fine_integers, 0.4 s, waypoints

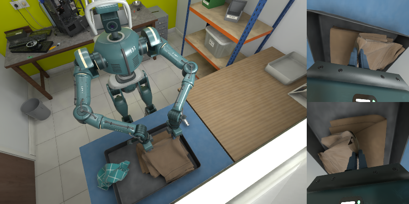R 573 -78 105, 22 7 -97, -98 0 -22, 7. L 579 96 108, 23 -8 -97, 97 0 23, 7. Base. Camera 822 -127 1021, -50 21 -84, 44 89 -4
57267,-7781,10546,-20812,20679,-1566,698,57879,9636,10820,20749,20535,1534,669,0,0,0

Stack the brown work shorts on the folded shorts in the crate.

54827,-8012,8902,-21091,20993,-1032,457,55416,9519,8963,21011,20824,1076,450,8,-6,-1
